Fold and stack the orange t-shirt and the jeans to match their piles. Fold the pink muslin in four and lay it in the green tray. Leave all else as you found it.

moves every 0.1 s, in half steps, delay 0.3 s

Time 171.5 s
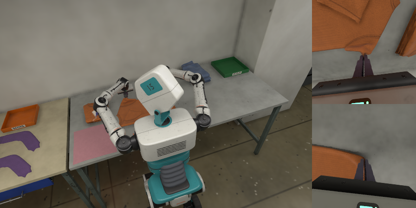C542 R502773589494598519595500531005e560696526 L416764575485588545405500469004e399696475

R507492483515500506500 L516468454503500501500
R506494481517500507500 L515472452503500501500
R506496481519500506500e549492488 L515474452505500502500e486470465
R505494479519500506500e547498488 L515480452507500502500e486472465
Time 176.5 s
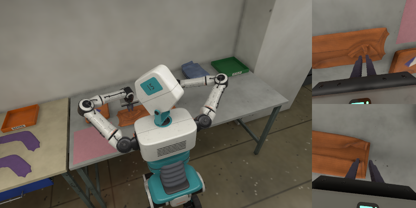C542 R516768551490594531595500532038e595693513 L431761529489594532405499468014e387683454

R507488489 L496500506
R501496497497500499503 L499500503498500501497
hold
hold
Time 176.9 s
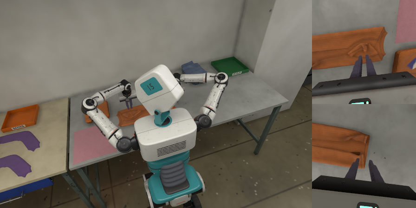C542 R519763546494599516595500532038e594689512 L430760532494598517405500468014e390685461

hold
hold
hold
R490502520496500499494 L496502508492500496500
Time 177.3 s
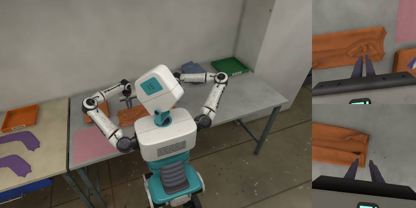C542 R519762546495599516595500532041e594689512 L430760532494598517405499468011e390685461

R481502543490500497484 L493506515485500494500
R470502561485500494500 L490514520477500493500
R467502571481500494474 L490518520471500491500
R468502572481500494500 L491522518471500489500
R469504570483500493494 L494526513471500489500
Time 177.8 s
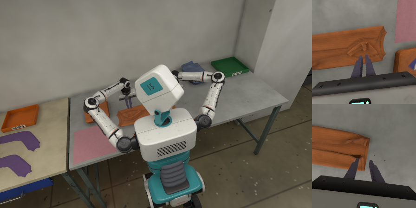C542 R515763554497600509595500532040e586690517 L429761535497600506405499469011e393688466

R470508565484500495500 L498528507470500491500e549536549
R472518560485500494500 L499532503470500491500
R480532545487500494500 L499538498471500491500
R486544528488500496500 L502540493471500491500
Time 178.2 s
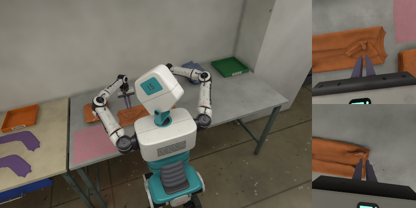C542 R508764569502600494595500532012e565695525 L427767538505598483405500469011e402697477

R496544512492500496500 L504532492477500493500
R501538502495500498500 L504522492486500496500
R499520498 L502510493494500500500
hold
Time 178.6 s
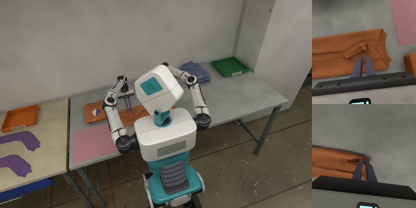C542 R505772575505599484595500532012e549704528 L428775537512592463405500469011e413709487

R501500502
hold
hold
hold
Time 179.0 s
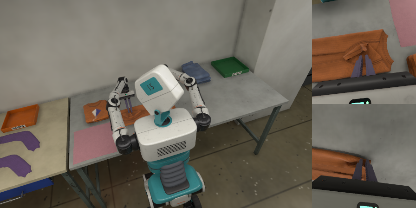C542 R505775575505598483595500532012e548706528 L428776536512591460405499469011e415711488

R503502490497502499500 L502500489499498498500
R505504479492500496500 L508500474497498499500
R509506470488500496500 L512500462497500499500
R513506464485500494500 L517500456497500499500e457476474
R515506463484500495500 L517500450496500499500
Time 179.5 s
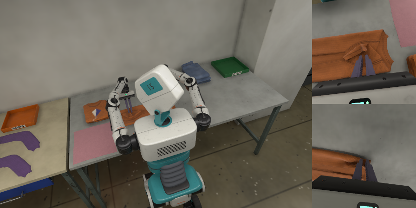C542 R505775575506598482595500532012e549706528 L428776535513591460405499468011e413710487

R513506464484500495500 L517498450
R511506464486500496500 L517498450
R510504463489500498500 L516498448499500498500
R512502466490500495500 L517496450
